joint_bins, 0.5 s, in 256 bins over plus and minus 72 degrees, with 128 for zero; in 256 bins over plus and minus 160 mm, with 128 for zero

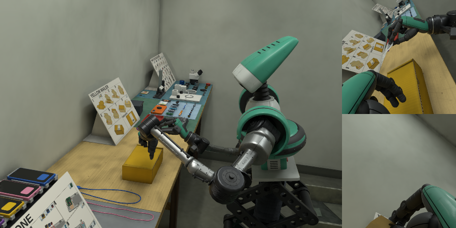R joints 12 10 -43 119 80 44 -86, 522 -18 961, 98 3 -17, 17 -11 98, 0, tips 15 40 124, 24 50 126, 7 53 125, -10 43 56, -22 42 51. L joints 53 64 -23 104 109 -81 -45, 490 241 951, 5 -16 -99, -26 95 -17, 28, tips 15 -25 125, 24 -68 125, 6 -69 125, -10 -41 66, -21 -39 59. Torso joints 178. Base. Camera 194 1381 1540, 18 -92 -33, -98 -21 6

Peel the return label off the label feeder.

128 128 128 128 128 128 128 0 129 128 128 128 128 128 128 128 127 128 128 128 128 128 128 128 128 128 128 128 128 128 73 128 128 128 128 128 128 128 128 128 128 128 128 128 128 128 128 115 193 128
